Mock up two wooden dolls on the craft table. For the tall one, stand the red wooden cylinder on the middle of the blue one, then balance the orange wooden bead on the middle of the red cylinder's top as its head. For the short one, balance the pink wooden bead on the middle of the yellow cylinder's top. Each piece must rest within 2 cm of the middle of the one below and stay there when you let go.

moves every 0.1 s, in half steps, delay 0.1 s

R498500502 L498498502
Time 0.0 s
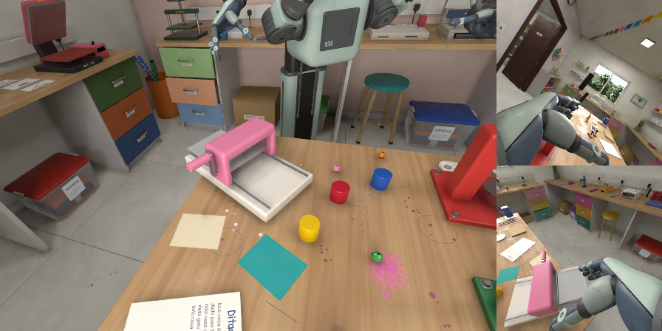C539 R487539424536570438407534485080t513490603i518589604m503590605r489590602e553488449 L630533412407502463463511592081t513510603i518411604m503411605r489410602e677495499

hold
Ri501500500r500491501
Rm501500500r500464495
Ri502500500m502500500r502446473
Rr502456456
Rr502480460
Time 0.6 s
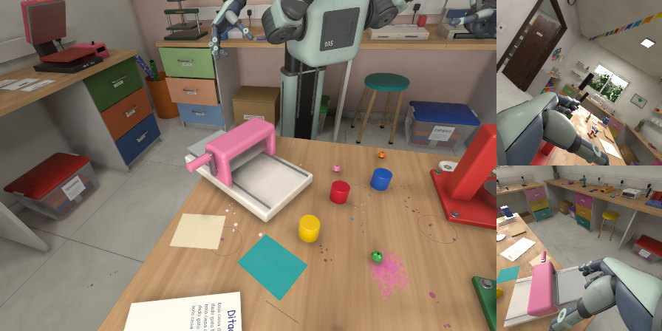C539 R487539424536570438407534485080t513490603i519589604m505590605r490543588e553488449 L630533412407502463463511592081t513510603i518411604m503411605r489410602e677495499

hold
hold
R498500500i500499501r500500498
R501504488500492500500t500503501i500494501m500496500r500500499e498496504
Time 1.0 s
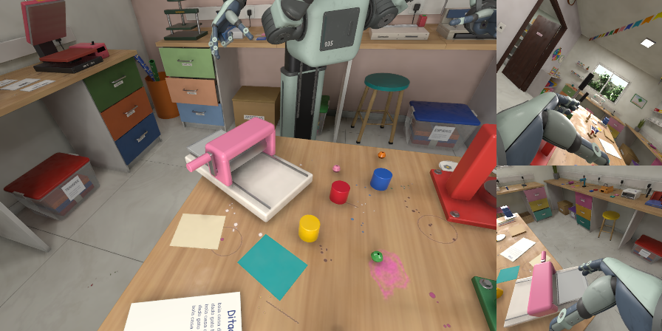C539 R487539424536570438407534485080t513489603i520589604m505590605r491534557e553488449 L630533412407502463463511592081t513510603i518411604m503411605r489410602e677495499

R501508474500484502500t500507501i500492501m500493500e493488509
R501514458498476504500t500510501i500491500m500490500e485484510
R500520444499470506500t500505501i500499499m500499500e477482509
R503524433499466506500t500509501i500501499m500497500r500500499e468482505
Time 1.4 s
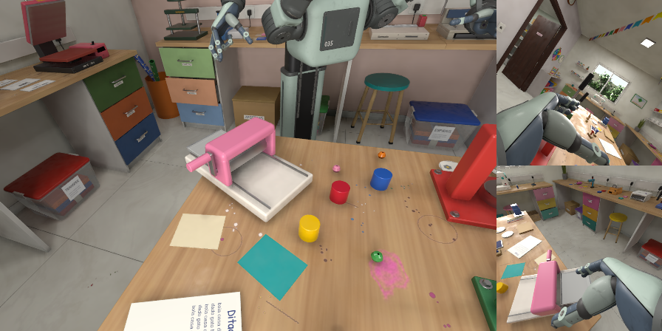C539 R488541417542571443409532473069t513498605i520578607m505582605r491534556e549485451 L630533412407502463463511592081t513510603i518411604m503411605r489410602e677495499

R508526431499464506500t499500500i500505499e464482502
R522532429497462506500t500502499i500500499m500495500e466482506
R537536432495462507500t500501499i500497499m500496500e471484507
R551538434492464505500i500496500m500497500e483500492
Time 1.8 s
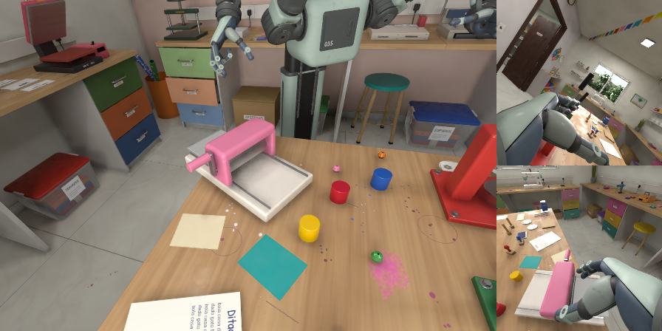C539 R492548403552572455418528450066t512501605i520580605m505579605r491534555e542481452 L630534412407502463463511592081t513510603i518411604m503411605r489410602e677495499

R563542437492466503500t500508501i500496501m500495500
R569546436492468503500t500500501i500499500m500499500
R571548436490470503500t500499500e506526467
R574550438488476503500e509524473
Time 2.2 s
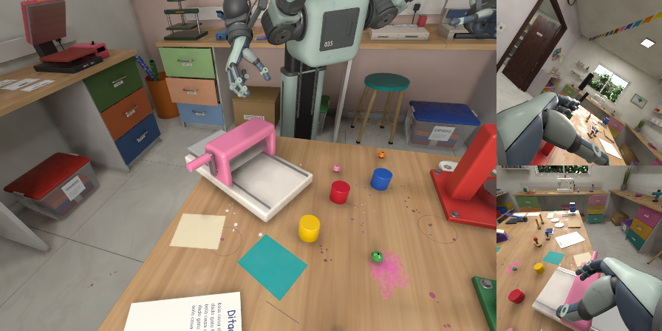C539 R504555391560572464430524432058t513505605i520576606m505575605r491534555e541484448 L630533412407502463463511592081t513510603i518411604m503411605r489410602e677495499

R572554440489480505500
R572558440489484509500
R570562438489490513500
R566568440489494511500e546550479
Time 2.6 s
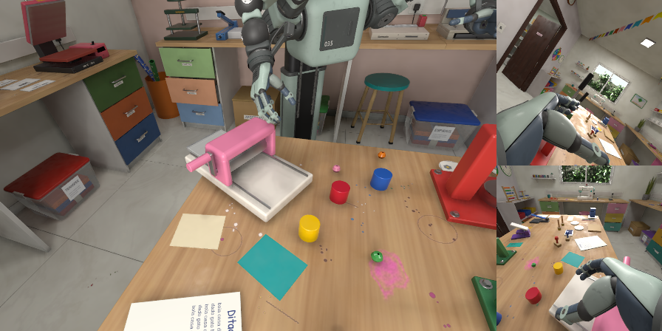C539 R519567378562572468441515421061t513502605i520577605m505576605r491534555e546491442 L630533412407502463463511592081t513510603i518411604m503411605r489410602e677495499

R562572443489494509500e518534482
R555574450491494509500e500528478
R548574457491494509500e497532474
R537564468493494509500e497534474
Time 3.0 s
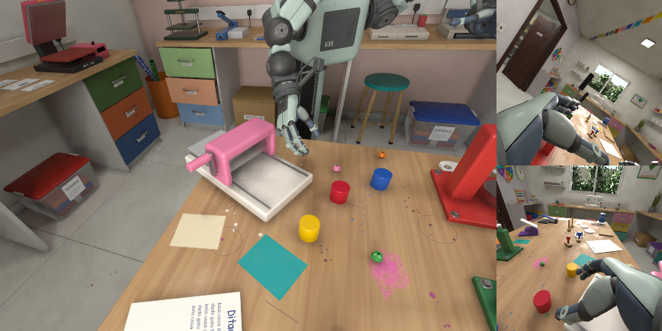C539 R533584364558574466445505417062t513502605i520577605m505576605r491534555e551501436 L630533412407502463463511592081t513510603i518411604m503411605r489410602e677495499

R528550479495496507500e502532480
R513526491e503522488
R502508500e504512496
R498498502
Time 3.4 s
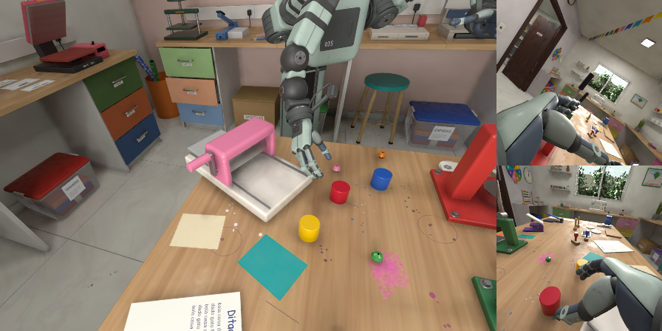C539 R538593360556575465447500415062t513502605i520577605m505576605r491534555e551505433 L630534412407502463463511592081t513510603i518411604m503411605r489410602e677495499

hold
R500500500
R510514495
R521530488
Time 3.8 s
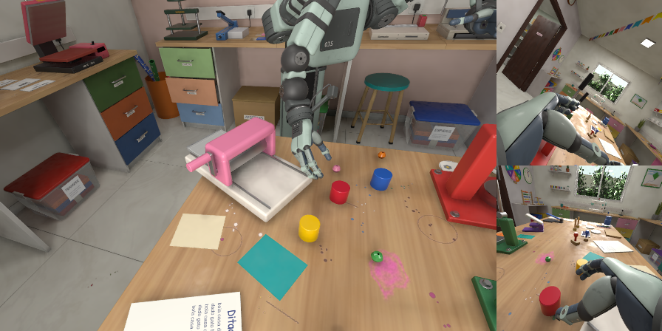C539 R538593360556575465447500415062t513502605i520577605m505576605r491534555e551505433 L630533412407502463463511592081t513510603i518411604m503411605r489410602e677495500

R532544482
R538550480t500501500i500498500m500498500e496532480
R534546482t500505500i500495500m500496500e492530481
R525536485t500503500i500498500m500498500
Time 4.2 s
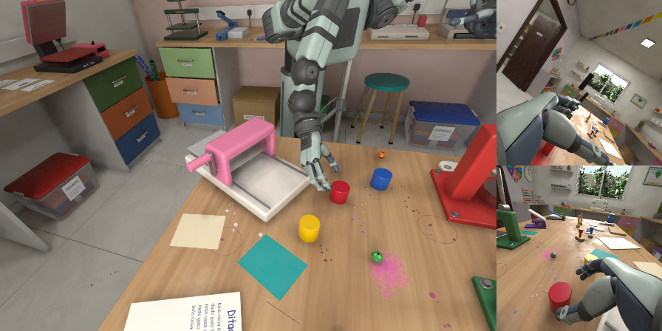C539 R545602357556575466447500415061t513502605i520577605m505576605r491534555e553511431 L630534412407502463463511592081t513510603i518411604m503411605r489410602e677495499

R519526490t500501500i500499500
R513518493t500502500i500498500m500498500
R508508495
R502502500t500501500m500499500
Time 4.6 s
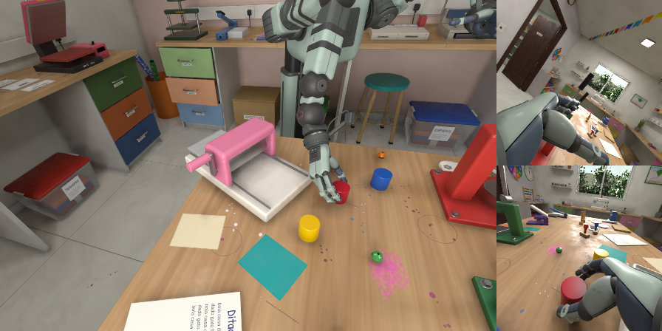C539 R549608354556575465447500415055t513505605i520574605m505574605r491534555e553515429 L630533412407502463463511592081t513510603i518411604m503411605r489410602e677495499

Rt500502500i500498500m500499500
Rt500501500m500498500
Rt500504500i500495500m500495500
Rt500507500i500492500m500492500
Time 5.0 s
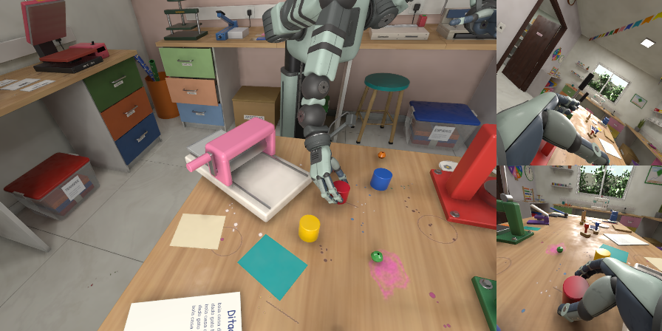C539 R550608354556575465447500415051t513507605i519571605m505571605r491534555e553516429 L630533412407502463463511592081t513510603i518411604m503411605r489410602e677495499

Rt500510500i500490500m500490500
Rt500502500i500499500m500499500
Rt500502500i500501500m500500499r500500499
Rm500500499r500500498
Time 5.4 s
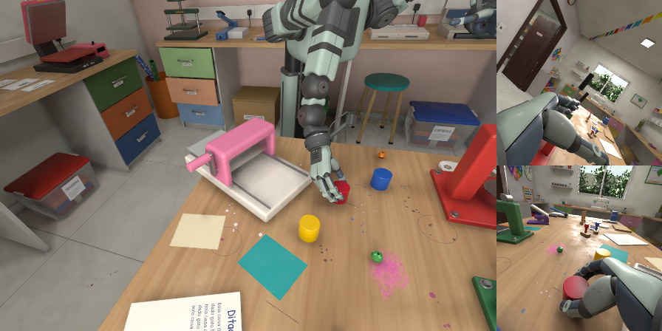C539 R550608354556575465447500415039t513513605i520564605m505566605r491534555e553516429 L630533412407502463463511592081t513510603i518411604m503411605r489410602e677495499

Rt500503500i500498500m500497500
Rm500497500
hold
Rt500503500
Ri500499500r500501499
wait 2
R496498502
hold
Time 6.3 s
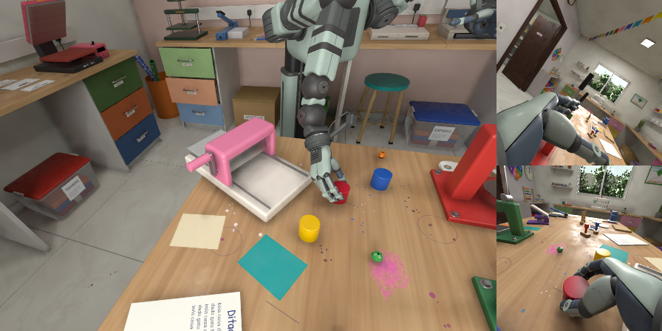C539 R550608354556575465447500415037t513513605i520563605m505565605r491535552e553516429 L630533412407502463463511592081t513510603i518411604m503411605r489410602e677495499

hold
hold
R496482504
R497462506
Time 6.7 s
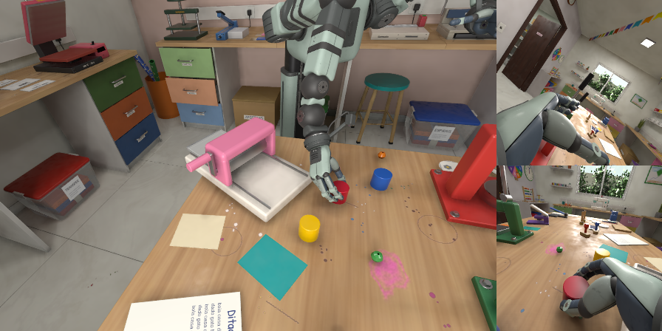C539 R549608354556575465447500415037t513513605i520563605m505565605r491535552e553515429 L630533412407502463463511592081t513510603i518411604m503411605r489410602e677495499

R497442508
R501434512e497448525
R514440515500502500500e495448527
R530454519500504500500e495452529
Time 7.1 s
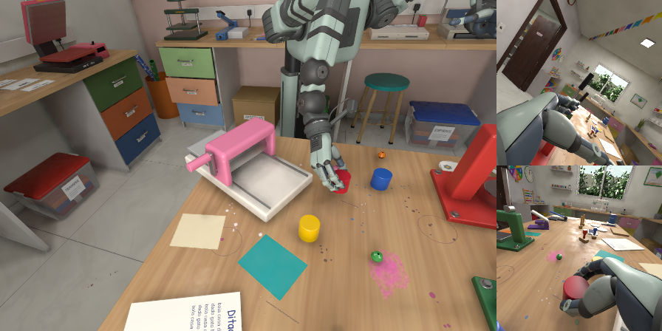C539 R549598355556575465447500415037t513513605i520563605m505565605r491535552e553507433 L630533412407502463463511592081t513510603i518411604m503411605r489410602e677495499

R549460525500508500500e502456534
R564460531500510500500e506456538
R572462536500510500500e504460536
R575466538500510500500e501468528
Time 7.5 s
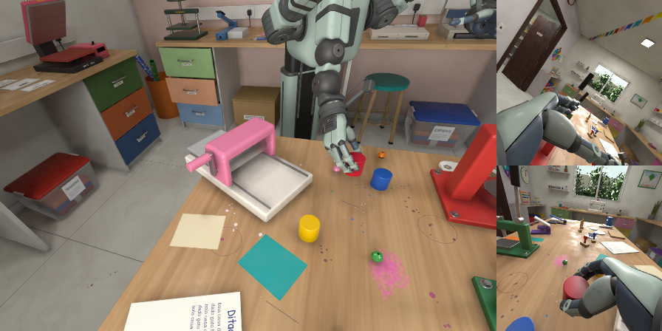C539 R560588360554575462442500418037t513513605i520563605m505565605r491535552e553495442 L630533412407502463463511592081t513510603i518411604m503411605r489410602e677495499

R566478533500512498500e504484518
R553492524498512498500e509500505
R534516516500510500500e509518489
R517530508500508500500e504526477
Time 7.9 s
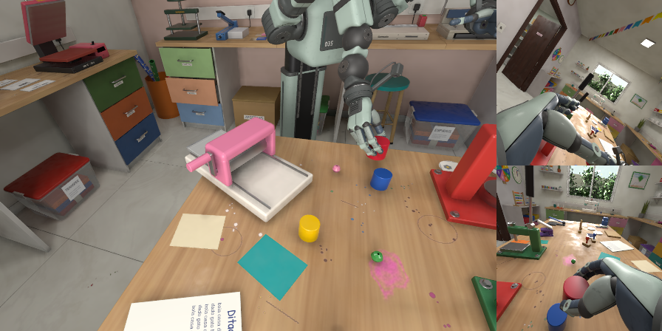C539 R572585366551575458436500423037t513513605i520563605m505565605r491535552e554493445 L630533412407502463463511592081t513510603i518411604m503411605r489410602e677495499

R504524504e500522480
R498510502500502500500e499512490
Re500504496
hold
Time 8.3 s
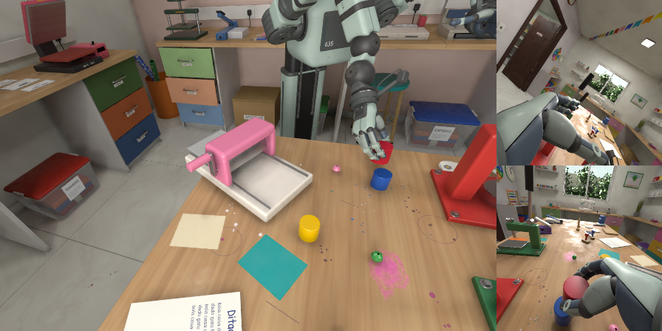C539 R575589367549575456434500425037t513513605i520563605m505565605r491535552e554496442 L630534412407502463463511592081t513510603i518411604m503411605r489410602e676495500

hold
hold
hold
R496498500
R496498500
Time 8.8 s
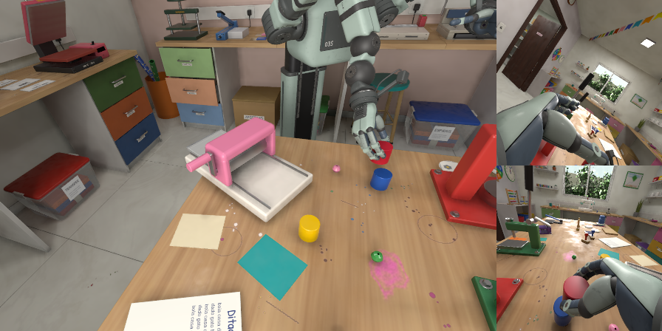C539 R575589367549575456434500425037t513513605i520563605m505565605r491535552e554496442 L630534412407502463463511592081t513510603i518411604m503411605r489410602e677495499

hold
hold
R509512493
R518524484
R520530484
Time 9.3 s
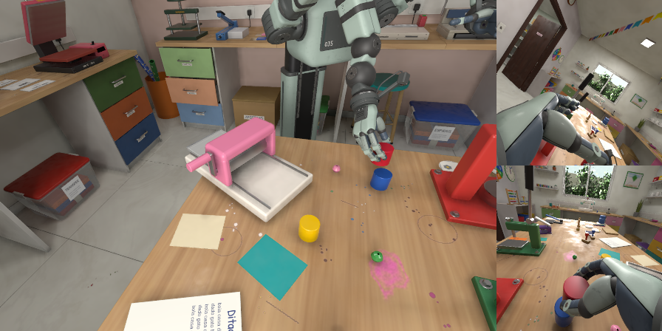C539 R577592365549575456434500425037t513513605i520563605m505565605r491535552e555499440 L630533412407502463463511592081t513510603i518411604m503411605r489410602e677495499

R513528489
R506524495
R500518500
hold
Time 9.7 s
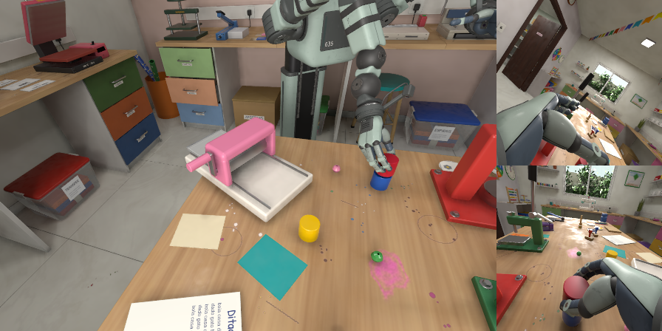C539 R579597363549575456434500425037t513513605i520563605m505565605r491535552e557504438 L630534412407502463463511592081t513510603i518411604m503411605r489410602e677495499

hold
hold
hold
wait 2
R498498502
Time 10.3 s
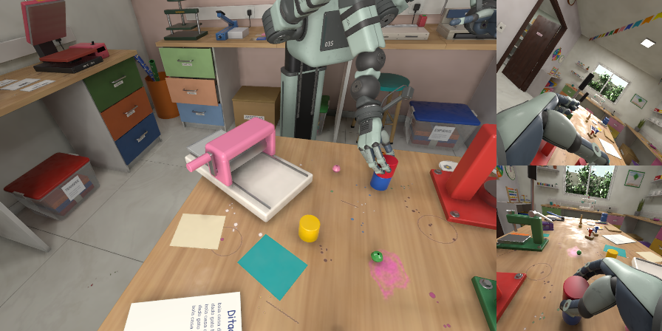C539 R579598363549575456434500425037t513513605i520563605m505565605r491535552e557504437 L630533412407502463463511592081t513510603i518411604m503411605r489410602e677495499

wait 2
Rt500502500m500499500
Rt500501500m500499500
Rt500499500i500501500m500501500
Rt500499500
Rt500499500i500502500m500502500
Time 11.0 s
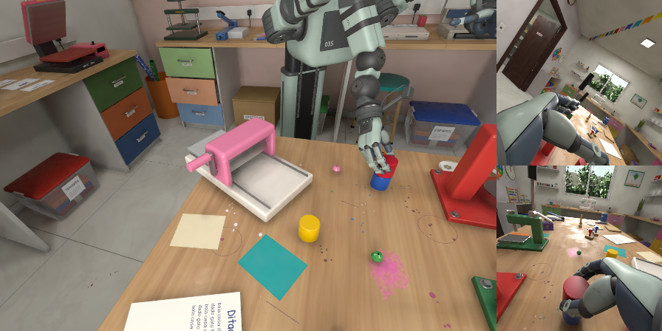C539 R579597363549575456434500425038t513513605i520563605m505565606r491535552e557504437 L630533412407502463463511592081t513510603i518411604m503411605r489410602e677495499

Rt500498500i500502500
Rt500495500i500506500m500505500
Ri500506500m500504500r500500502
Rt500497500r500499502
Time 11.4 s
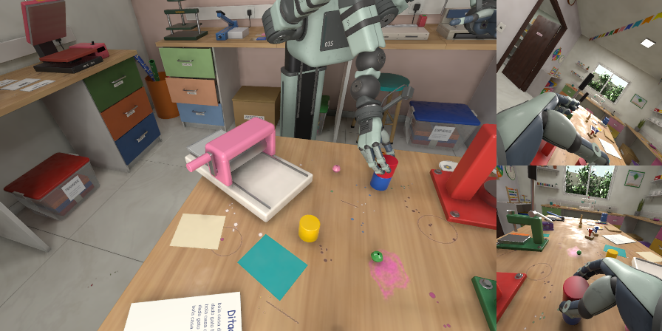C539 R579597363549575456434500425043t513511605i520566605m505568606r491535552e557504437 L630533412407502463463511592081t513510603i518411604m503411605r489410602e677495499

Rr500499502
R494490505t500497500i500504500m500503500r500499502
R487474511t500496500i500505500m500504500r500500501
R480454520t500502500i500496500m500496500
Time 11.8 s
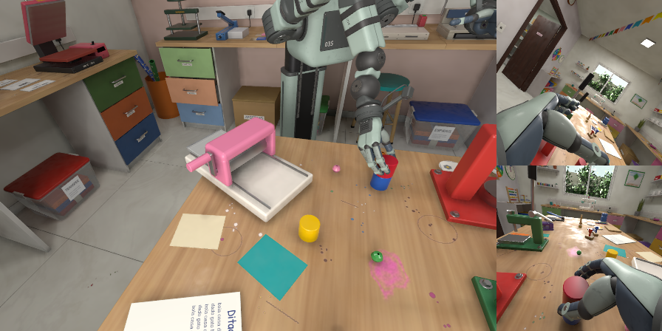C539 R578597364549575456434500425051t512507605i520571605m505571606r491534555e557503438 L630534412407502463463511592081t513510603i518411604m503411605r489410602e677495499

R475438529t500502500i500495500m500495500
R476438535
R480452536502498502500t500502500i500498500
R490476541502496502500
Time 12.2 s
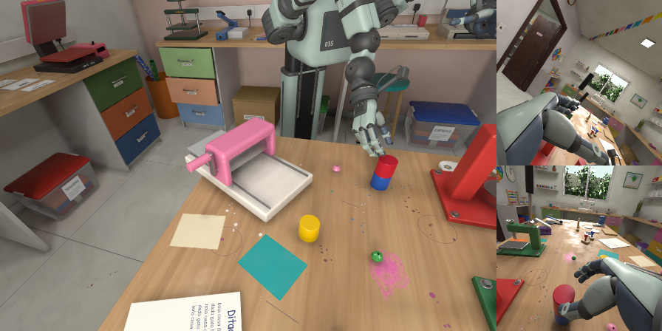C539 R574586369549575456434500425048t513508605i520568605m505568606r491534555e553493444 L630533412407502463463511592081t513510603i518411604m503411605r489410602e677495499

R502498550502494502500
R513516563502490504500t500502500e509494511
R520526576503488506500e511500505
R523530580503486506500t500498500m500499500e512506501
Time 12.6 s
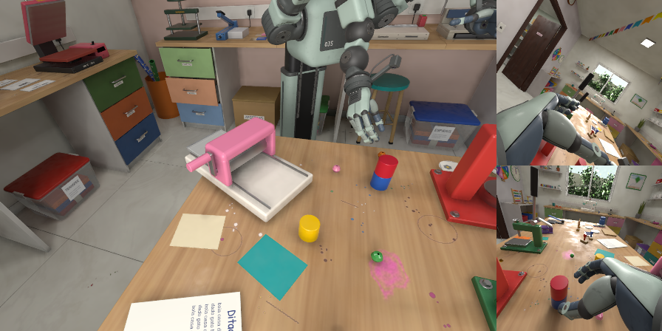C539 R575585381550577461438500422045t513510605i520567605m505568606r491534555e553488449 L630533412407502463463511592081t513510603i518411604m503411605r489410602e677495499

R523530578505488506500t500501500i500498500m500498500r500500499e514512496
R521532564505490506500t500500499i501500500m500499500r500500501e517520490
R521540544502492504500t500499500i500499500r500500501e518532478
R521546522500492502500t500502500i500499500m500499500r500500499e512544464
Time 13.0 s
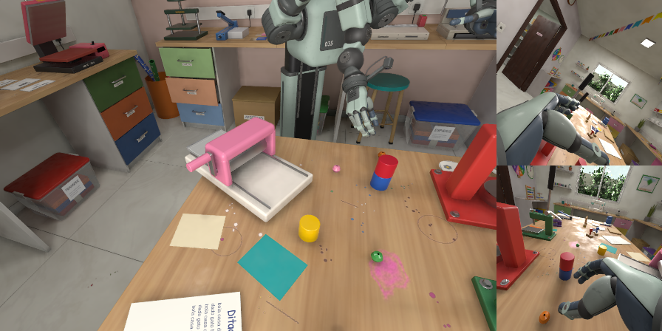C539 R580592396549580467445500417044t513510605i520567605m505567606r491534555e557492447 L630533412407502463463511592081t513510603i518411604m503411605r489410602e677495499

R521546504500494500500t500502500i500501500m500501500r501500500e503548455
R514536498i500501500e500538464
Rr500500501e498520480
R500502502500500500500
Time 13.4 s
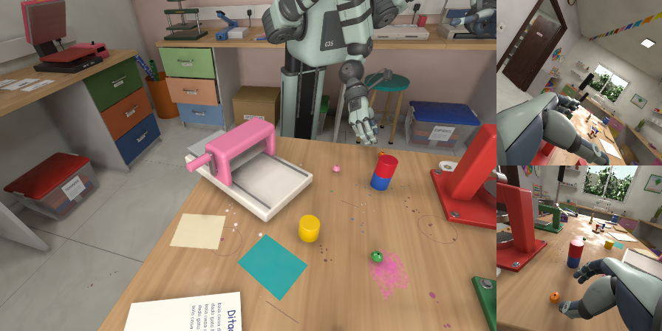C539 R584600397550581469447500415043t513511605i520567605m505567606r492534555e557499441 L630534412407502463463511592081t513510603i518411604m503411605r489410602e677495499

hold
hold
R505512493
R511526489
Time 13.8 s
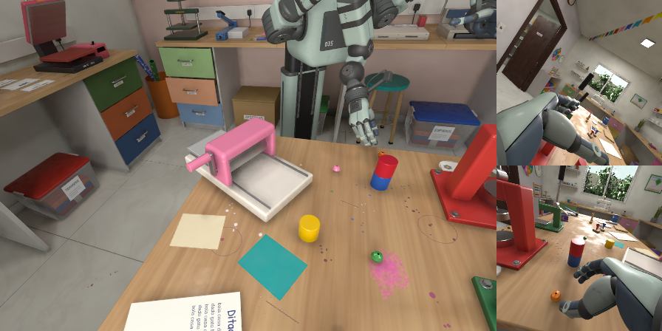C539 R584601397550581469447500415043t513512605i520567605m505567606r492534556e557500440 L630533412407502463463511592081t513510603i518411604m503411605r489410602e677495499

R519536486
R521538486t500502500i500498500m500498500e510544477
R519536488i500499500
R515528490t500503500i500498500r500500499
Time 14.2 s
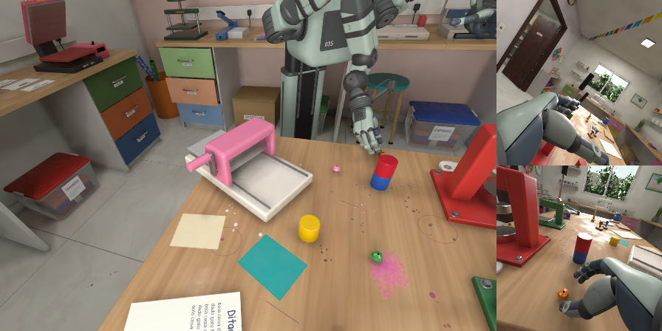C539 R588608394550581469447500415041t513512605i520566605m505567606r492534556e560509436 L630533412407502463463511592081t513510603i518411604m503411605r489410602e677495499

R511520493i500498500m500498500r500500499e503526488
R508514495t500503500e494522485
R502508498t500501500r500500501
Ri500499500m500499500r500500501
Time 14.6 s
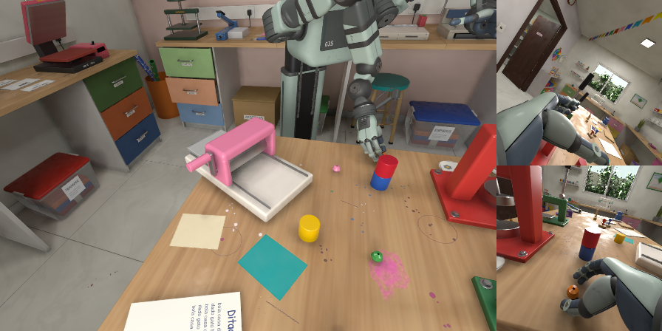C539 R591612392550581469447499415037t513515605i520565605m505564605r492534555e560512435 L630533412407502463463511592081t513510603i518411604m503411605r489410602e677495499

hold
hold
Rt500504500i500496500m500497500
R500500504t500507500i500493500m500493500
Rt500510500i500490500m500490500
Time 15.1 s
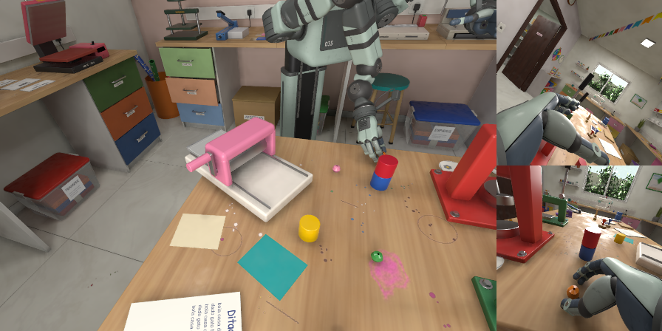C539 R591612392550581468447499415035t513516605i520563605m505564605r492534556e560513434 L630533412407502463463511592081t513510603i518411604m503411605r489410602e677495499

Rt500511500i500489500m500488500
Rt500505500i500494500m500495500
Rt500501500i500498500m499499500
R500502502t500501499r500500499
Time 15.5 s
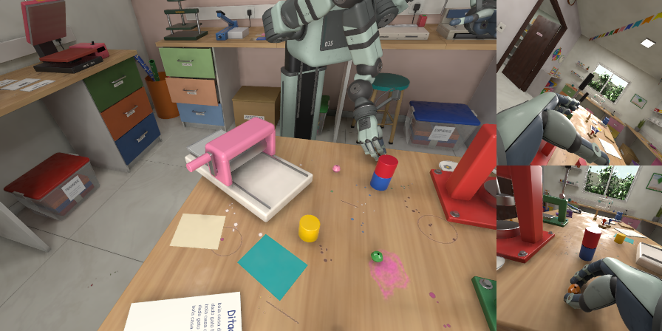C539 R591612392550581468447499415016t513525605i520552606m506555606r492534556e560513434 L630533412407502463463511592081t513510603i518411604m503411605r489410602e677495499

hold
hold
Rr500500499
hold
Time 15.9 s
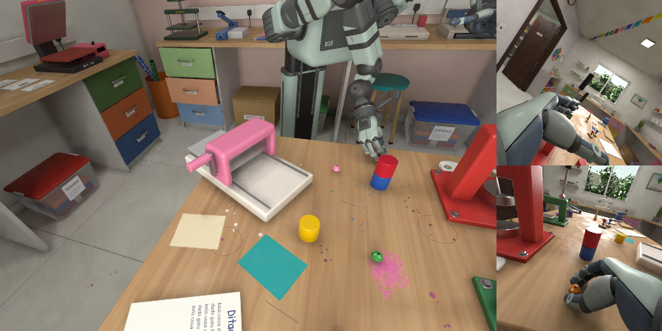C539 R591612392550581468447499415017t513524605i520552606m505555605r492534555e560513434 L630533412407502463463511592081t513510603i518411604m503411605r489410602e677495499

hold
R494484505
R492462505t499501500
R488436501
R484424498500502500500t499502499i500499499m500498499
